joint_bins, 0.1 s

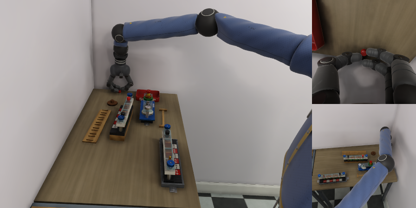R joints 99 22 -123 47 -70 16 81, 1061 -380 11, 11 -13 -98, 80 60 1, 4, tips 0 -16 159, 15 14 162, -15 5 157. Torso joints 592. Base. Camera 265 726 611, 40 -80 -45, -87 -48 8

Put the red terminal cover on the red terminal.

128 128 128 128 128 128 128 0 128 128 128 128 128 128 128 128 128 128 128 128 128
